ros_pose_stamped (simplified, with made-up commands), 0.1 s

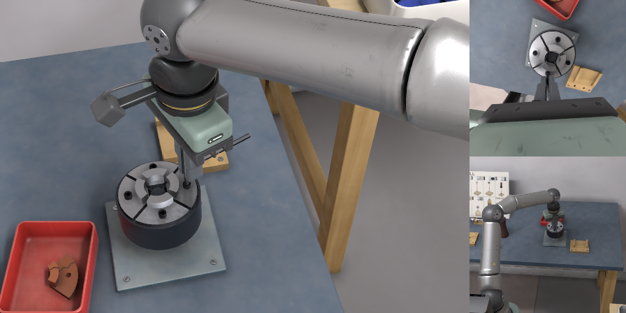R 561 -252 137, 0 -2 -100, 35 -94 2, 4. Camera 638 256 768, -16 -62 -77, -97 24 1
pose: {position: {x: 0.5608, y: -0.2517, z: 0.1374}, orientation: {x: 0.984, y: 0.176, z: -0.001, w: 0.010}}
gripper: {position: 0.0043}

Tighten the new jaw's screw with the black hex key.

pose: {position: {x: 0.5608, y: -0.2515, z: 0.1374}, orientation: {x: 0.991, y: 0.134, z: 0.000, w: 0.008}}
gripper: {position: 0.0000}
